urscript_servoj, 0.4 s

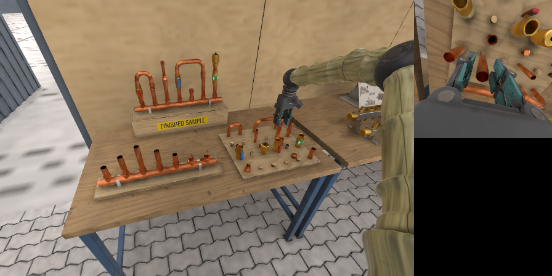R joints 122 40 18 62 -40 -65 -8, 877 -612 113, 0 0 -100, -3 100 0, 39. Torso joints 598. Base. Head -14 37. Camera 135 -22 649, 78 -19 -60, -24 -97 0
servoj([2.1337, 0.6901, 0.3148, 1.0794, -0.6992, -1.1336, -0.1322])
rq_move(166)
set_torso([0.598])
set_base([0.000, 0.000, 0.0000])
set_head([-0.2432, 0.6442])

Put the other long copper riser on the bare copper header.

servoj([2.1322, 0.6898, 0.3154, 1.0771, -0.6979, -1.1348, -0.1335])
rq_move(254)
set_base([0.000, 0.000, 0.0002])
set_head([-0.2420, 0.6450])
